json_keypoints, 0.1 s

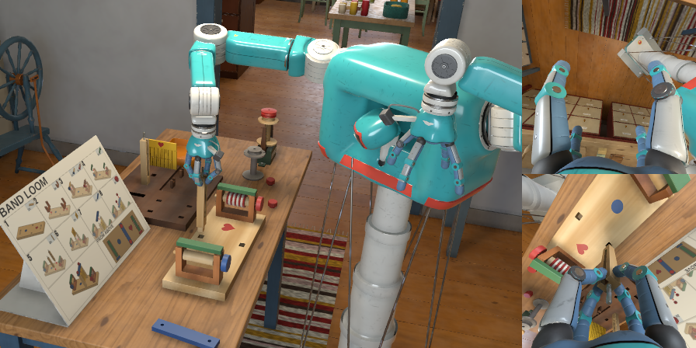R 415 -303 199, 1 0 -100, 52 -85 1, 13, tips 0 -13 121, 16 0 122, 0 14 121, -16 0 122. L 349 270 434, 0 0 -100, 0 -100 0, 126, tips 0 73 123, 73 0 123, 0 -73 123, -73 0 123. Base. Camera 1258 755 915, -63 -63 -46, -73 68 6
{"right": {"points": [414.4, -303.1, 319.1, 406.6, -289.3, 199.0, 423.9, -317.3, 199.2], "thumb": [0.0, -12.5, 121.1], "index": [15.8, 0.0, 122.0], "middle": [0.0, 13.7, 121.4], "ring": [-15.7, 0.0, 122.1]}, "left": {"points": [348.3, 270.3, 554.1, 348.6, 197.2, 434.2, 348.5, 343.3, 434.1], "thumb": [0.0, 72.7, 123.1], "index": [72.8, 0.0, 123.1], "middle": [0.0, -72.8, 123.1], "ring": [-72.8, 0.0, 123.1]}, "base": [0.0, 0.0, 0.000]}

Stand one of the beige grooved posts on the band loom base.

{"right": {"points": [415.4, -303.5, 306.1, 410.5, -294.7, 186.1, 420.8, -311.8, 186.1], "thumb": [0.0, -1.6, 114.7], "index": [-7.1, 0.0, 108.0], "middle": [0.0, -5.5, 109.5], "ring": [6.0, 0.0, 108.5]}, "left": {"points": [348.5, 270.4, 554.1, 348.6, 197.1, 434.3, 348.6, 343.2, 434.0]}}
